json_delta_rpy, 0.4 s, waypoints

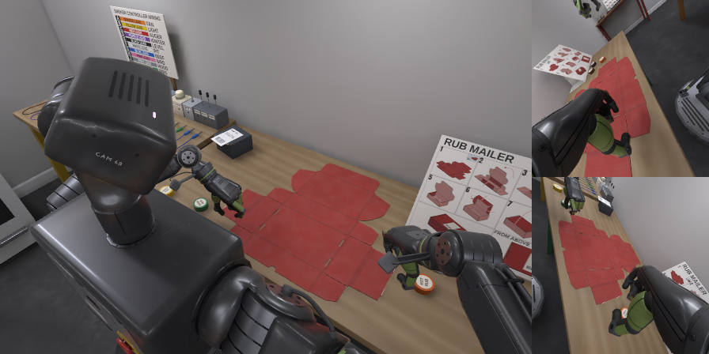R 350 -300 219, 3 5 -100, 73 68 6, 27, tips 16 17 107, 16 75 107, 6 43 74, -10 40 66, -21 39 59. L 368 182 72, 1 -11 -99, -16 98 -11, 26, tips 16 -17 114, 17 -72 106, 6 -44 73, -10 -40 65, -21 -39 59. Base. Camera -102 -349 797, 60 49 -64, 59 -80 -6

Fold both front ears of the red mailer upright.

{"right": {"position": {"x": 9.1, "y": 46.5, "z": -52.0}, "rotation": {"roll": 0.8, "pitch": -1.2, "yaw": 16.9}, "grip": 0.29, "thumb": {"thumb_x": 0.1, "thumb_y": -0.9, "thumb_z": -0.7}, "index": {"index_x": -0.5, "index_y": 1.4, "index_z": 0.5}, "middle": {"middle_x": 0.3, "middle_y": -0.3, "middle_z": 0.4}, "ring": {"ring_x": -0.1, "ring_y": 0.2, "ring_z": -0.4}, "little": {"little_x": 0.1, "little_y": 0.0, "little_z": 0.5}}, "left": {"position": {"x": -0.3, "y": -1.1, "z": -10.8}, "rotation": {"roll": 0.0, "pitch": -0.1, "yaw": 0.0}, "grip": 0.29, "thumb": {"thumb_x": -0.9, "thumb_y": 0.3, "thumb_z": -3.0}, "index": {"index_x": -0.3, "index_y": -0.1, "index_z": 0.1}, "middle": {"middle_x": 0.0, "middle_y": 0.1, "middle_z": 0.1}, "ring": {"ring_x": 0.0, "ring_y": 0.0, "ring_z": 0.1}, "little": {"little_x": -0.1, "little_y": -0.4, "little_z": 0.0}}, "base": {"forward": -0.1, "left": 0.1, "turn_left": 0.0}}
